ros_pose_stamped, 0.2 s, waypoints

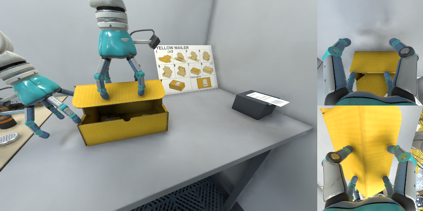R 453 95 986, 3 1 -100, -87 50 -2, 100, tips 0 -57 123, 57 0 123, 0 57 123, -57 0 123. L 437 272 895, 10 -34 -94, 50 83 -25, 113, tips 0 62 123, 62 0 123, 0 -64 123, -63 0 123. Base. Head 0 29. Camera 166 0 1084, 88 0 -48, 0 -100 0
right_pose: {position: {x: 0.4527, y: 0.0955, z: 0.9857}, orientation: {x: -0.501, y: 0.865, z: -0.004, w: 0.017}}
right_gripper: {position: 0.1003}
right_thumb: {thumb_x: 0.0000, thumb_y: -0.0567, thumb_z: 0.1232}
right_index: {index_x: 0.0570, index_y: 0.0000, index_z: 0.1231}
right_middle: {middle_x: 0.0000, middle_y: 0.0569, middle_z: 0.1231}
right_ring: {ring_x: -0.0569, ring_y: 0.0000, ring_z: 0.1227}
left_pose: {position: {x: 0.4370, y: 0.2718, z: 0.8946}, orientation: {x: 0.247, y: 0.952, z: -0.155, w: 0.091}}
left_gripper: {position: 0.1126}
left_thumb: {thumb_x: 0.0000, thumb_y: 0.0618, thumb_z: 0.1232}
left_index: {index_x: 0.0617, index_y: 0.0000, index_z: 0.1229}
left_middle: {middle_x: 0.0000, middle_y: -0.0642, middle_z: 0.1227}
left_ring: {ring_x: -0.0631, ring_y: 0.0000, ring_z: 0.1229}
base: {forward: 0.0000, left: 0.0000, turn_left: 0.000}
head: {pan: 0.001, tilt: 0.500}

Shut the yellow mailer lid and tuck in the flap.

right_pose: {position: {x: 0.4402, y: 0.0928, z: 0.9629}, orientation: {x: -0.500, y: 0.856, z: -0.031, w: 0.127}}
right_gripper: {position: 0.0998}
right_thumb: {thumb_x: 0.0000, thumb_y: -0.0559, thumb_z: 0.1240}
right_index: {index_x: 0.0563, index_y: 0.0000, index_z: 0.1227}
right_middle: {middle_x: 0.0000, middle_y: 0.0566, middle_z: 0.1236}
right_ring: {ring_x: -0.0571, ring_y: 0.0000, ring_z: 0.1230}
left_pose: {position: {x: 0.4354, y: 0.2732, z: 0.8822}, orientation: {x: 0.244, y: 0.957, z: -0.137, w: 0.080}}
left_gripper: {position: 0.0979}
left_thumb: {thumb_x: 0.0000, thumb_y: 0.0617, thumb_z: 0.1233}
left_index: {index_x: 0.0622, index_y: 0.0000, index_z: 0.1233}
left_middle: {middle_x: 0.0000, middle_y: -0.0482, middle_z: 0.1258}
left_ring: {ring_x: -0.0541, ring_y: 0.0000, ring_z: 0.1249}
base: {forward: 0.0000, left: 0.0001, turn_left: -0.001}
head: {pan: -0.001, tilt: 0.500}
